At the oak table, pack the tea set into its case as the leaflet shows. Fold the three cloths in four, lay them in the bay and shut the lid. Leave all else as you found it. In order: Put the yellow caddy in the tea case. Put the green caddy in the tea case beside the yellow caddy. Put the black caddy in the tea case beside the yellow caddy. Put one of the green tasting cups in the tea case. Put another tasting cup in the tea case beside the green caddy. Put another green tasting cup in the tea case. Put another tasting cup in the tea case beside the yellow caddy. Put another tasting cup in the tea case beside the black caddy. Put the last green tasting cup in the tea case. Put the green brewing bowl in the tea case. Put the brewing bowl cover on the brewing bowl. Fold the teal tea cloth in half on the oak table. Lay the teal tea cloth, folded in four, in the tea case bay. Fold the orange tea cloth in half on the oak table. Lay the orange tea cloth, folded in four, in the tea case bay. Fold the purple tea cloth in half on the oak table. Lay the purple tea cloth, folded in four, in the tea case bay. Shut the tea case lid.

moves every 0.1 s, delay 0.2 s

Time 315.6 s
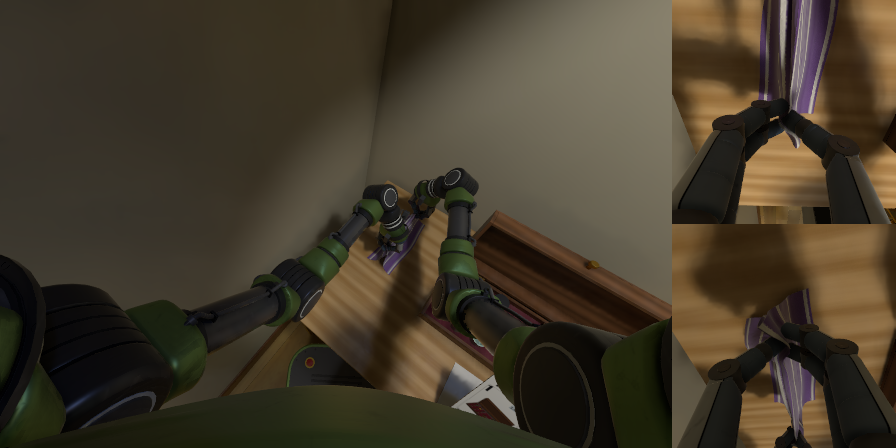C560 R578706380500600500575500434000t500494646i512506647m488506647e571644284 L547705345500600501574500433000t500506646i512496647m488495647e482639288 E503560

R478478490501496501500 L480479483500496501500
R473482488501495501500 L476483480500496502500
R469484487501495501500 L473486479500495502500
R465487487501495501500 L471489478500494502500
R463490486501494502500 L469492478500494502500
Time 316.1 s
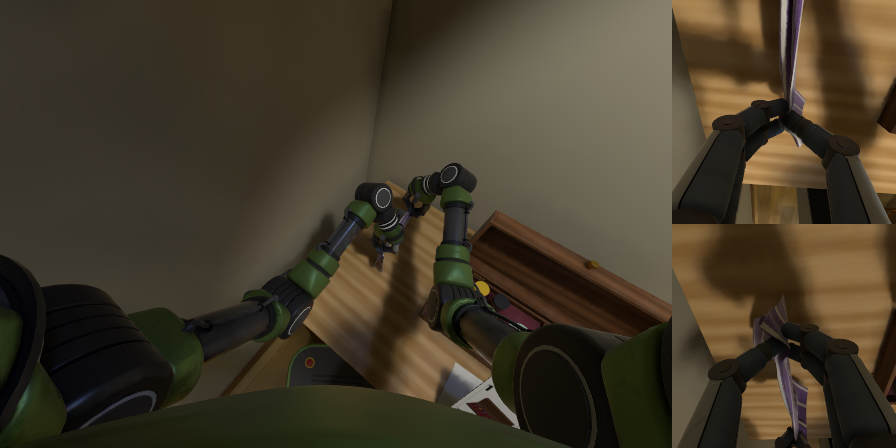C560 R569696375498600501578502438000t500494646i512506647m488506647e568646279 L540696339499600502578502438000t500506646i512496647m488495647e475644281 E503560

R460492486501494502500 L467494477501494502500
R458494486501493502500 L465496476501494502500
R457496486502493502500 L464497476501493503500
R456498486502493502500 L463499477500493503500
R457498487502494502500 L464500478500493503500
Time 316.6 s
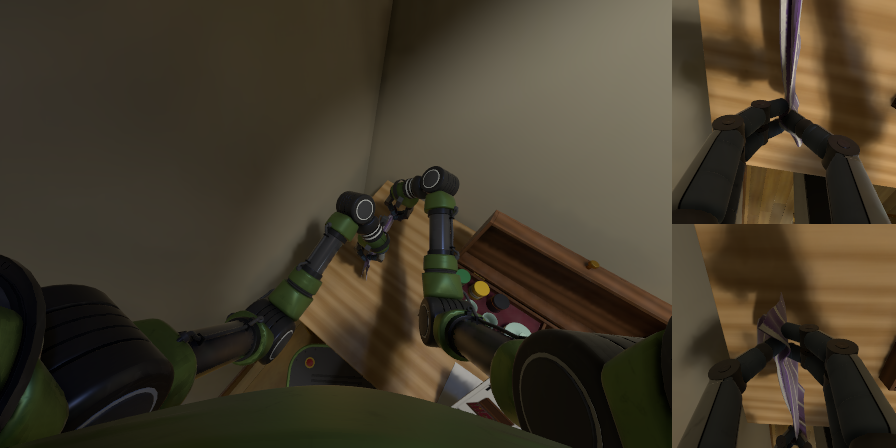C560 R553693369496600502584505446000t500494646i512506647m488506647e563649274 L527693330497600503584505445000t500506646i512496647m488495647e466650270 E503560

R458499488501494501500 L465500479500494502500
R460499489501494501500 L466500481501494502500
R461500489501494502500 L468501482501494502500
R464500490501495502500 L470502483500495502500
R467501491501496502500 L473502484500495502500
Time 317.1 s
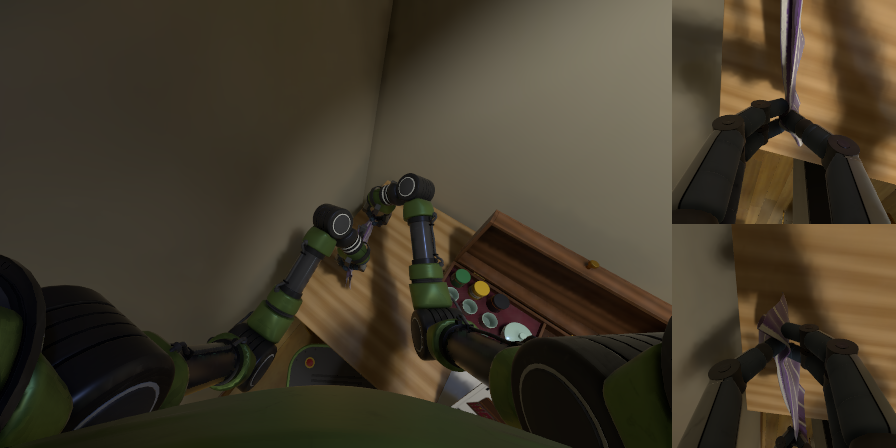C560 R534693364493600503589507454000t500494646i512506647m488506647e559651269 L513693323494600504588508454000t500506646i512496647m488495647e457654258 E503560

R472500493501496501500 L476502486500496502500
R476500494501497501500 L480501488500496502500
R482500496501497501500 L484501491
R487500497 L488501493500498501500
R492500499 L492501494
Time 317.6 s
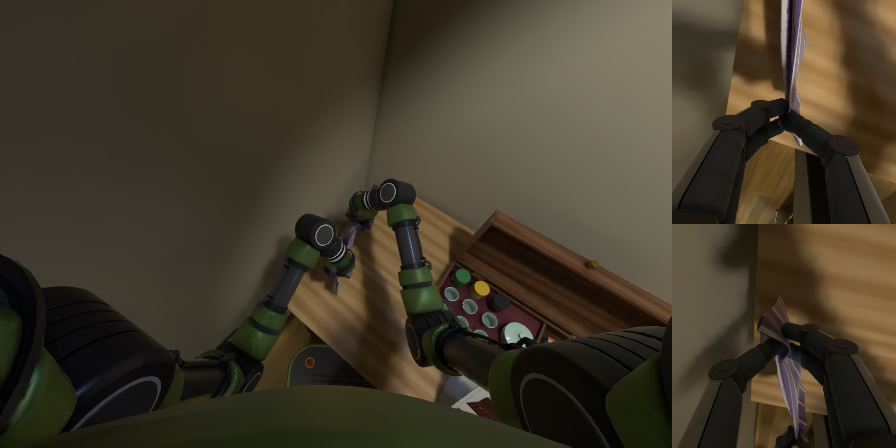C560 R521694360491600503591509460000t500494646i512506647m488506647e556651267 L503694318491600504591510460000t500506646i512496647m488495647e451655249 E503560

hold
hold
hold
R503501499501500501500 L502502496500500501500
R506504498501500502500 L504505495500500502500
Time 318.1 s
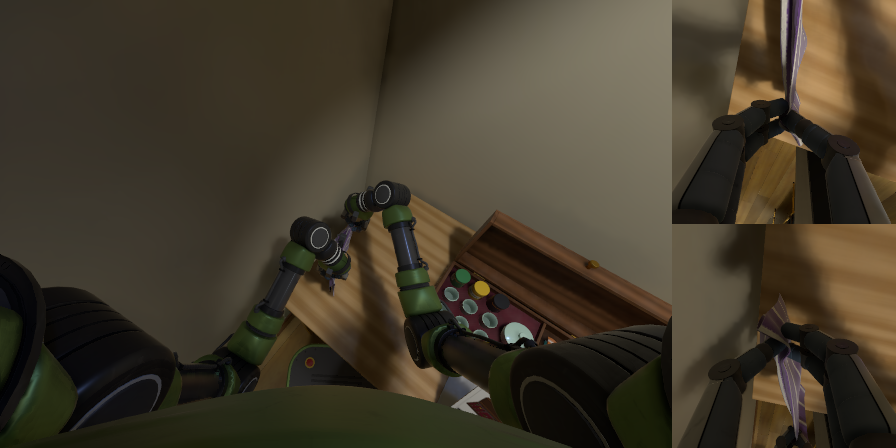C560 R519694360491600503592510461000t500494646i512506647m488506647e556651266 L500694317491599505592510461000t500506646i512496647m488495647e450655246 E503560

R511509496502500503500 L509510493500500503500
R514512495502500503500 L512513492501500504500
R517514493502500504500 L516514490502500504500
R519513493502500504500 L518514489502500505500
R520512491503500505500 L519513489502500505500
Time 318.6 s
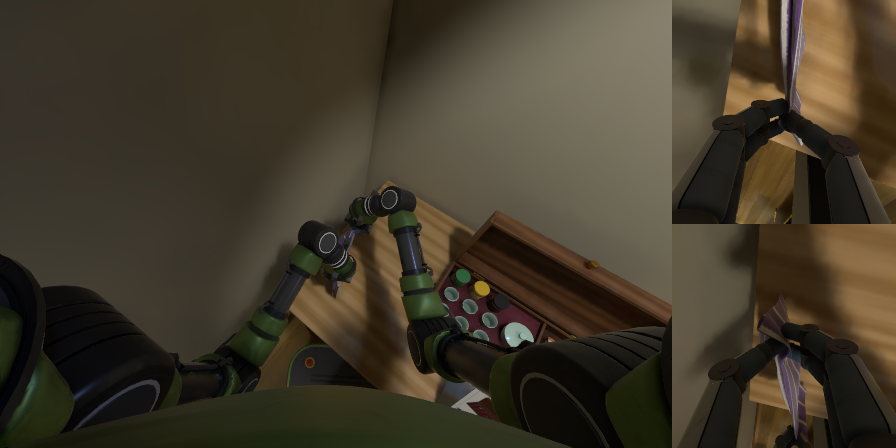C560 R522698358487599505591514462000t500494646i512506647m488506647e557652264 L504698315487599505591514461000t500506646i512496647m488495647e450655247 E503560

R521511491503501505500 L520512489502500505500
R521511491503501505500 L520512488502500505500
R521511492503500505500 L520512488502500505500
R521512491503500505500 L519513489502500505500
R521514491503500505500 L519514489502500505500
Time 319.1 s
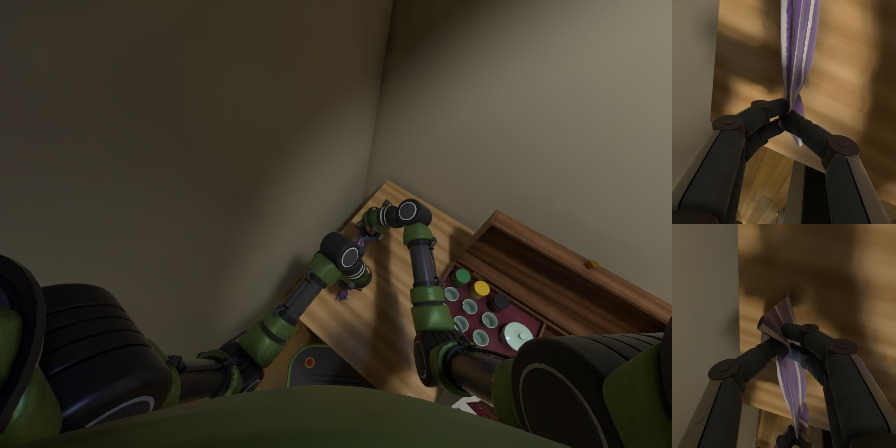C560 R530704354480598508590522462000t500494646i512506647m488506647e560654257 L512703312480598509590522462000t500506646i512496647m488495647e451655248 E503560

R521516491503500505500 L519516489502500505500
R521517491502500505500 L520517489502500505500
R521517492502500505500 L520518489502500505500
R520518491503500505500 L519519489502500505500
R520518491503500505500 L519519489502500505500
